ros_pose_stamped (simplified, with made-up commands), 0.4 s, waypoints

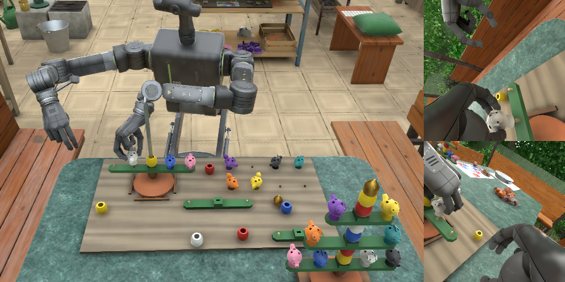R 595 -293 185, 6 24 -97, 85 50 17, 45, tips 15 17 124, 24 76 125, 6 77 125, -10 40 66, -22 39 60. L 590 -92 154, 35 22 -91, -54 84 0, 30, tips 15 -26 124, 24 -70 125, 6 -71 125, -10 -42 56, -22 -42 51. Base. Camera 1520 297 999, -77 -10 -63, -14 99 2
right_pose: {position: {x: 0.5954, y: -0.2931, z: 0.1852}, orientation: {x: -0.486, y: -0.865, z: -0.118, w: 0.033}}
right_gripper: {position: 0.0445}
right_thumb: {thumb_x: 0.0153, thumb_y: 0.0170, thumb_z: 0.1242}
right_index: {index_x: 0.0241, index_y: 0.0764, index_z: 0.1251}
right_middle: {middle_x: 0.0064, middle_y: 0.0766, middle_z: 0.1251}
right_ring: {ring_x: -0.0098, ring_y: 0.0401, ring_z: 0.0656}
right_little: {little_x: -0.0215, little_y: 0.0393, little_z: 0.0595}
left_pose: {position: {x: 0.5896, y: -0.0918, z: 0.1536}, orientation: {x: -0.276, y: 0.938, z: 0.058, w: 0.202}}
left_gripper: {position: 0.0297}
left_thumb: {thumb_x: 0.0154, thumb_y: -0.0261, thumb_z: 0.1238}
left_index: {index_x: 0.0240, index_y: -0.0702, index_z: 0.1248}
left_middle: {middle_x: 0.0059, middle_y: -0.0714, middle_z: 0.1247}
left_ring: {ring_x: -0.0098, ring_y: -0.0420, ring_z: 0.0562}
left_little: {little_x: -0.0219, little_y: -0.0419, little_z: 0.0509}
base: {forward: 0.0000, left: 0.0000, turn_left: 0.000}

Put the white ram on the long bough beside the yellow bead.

right_pose: {position: {x: 0.5954, y: -0.2932, z: 0.1851}, orientation: {x: -0.486, y: -0.865, z: -0.118, w: 0.032}}
right_thumb: {thumb_x: 0.0154, thumb_y: 0.0169, thumb_z: 0.1242}
right_index: {index_x: 0.0241, index_y: 0.0765, index_z: 0.1251}
right_middle: {middle_x: 0.0065, middle_y: 0.0767, middle_z: 0.1251}
right_ring: {ring_x: -0.0098, ring_y: 0.0401, ring_z: 0.0657}
right_little: {little_x: -0.0213, little_y: 0.0394, little_z: 0.0596}
left_pose: {position: {x: 0.5880, y: -0.0910, z: 0.1470}, orientation: {x: -0.252, y: 0.949, z: 0.046, w: 0.185}}
left_gripper: {position: 0.0150}
left_thumb: {thumb_x: 0.0166, thumb_y: -0.0455, thumb_z: 0.1184}
left_index: {index_x: 0.0224, index_y: -0.0601, index_z: 0.1230}
left_middle: {middle_x: 0.0054, middle_y: -0.0614, middle_z: 0.1216}
left_ring: {ring_x: -0.0099, ring_y: -0.0414, ring_z: 0.0567}
left_little: {little_x: -0.0216, little_y: -0.0419, little_z: 0.0508}
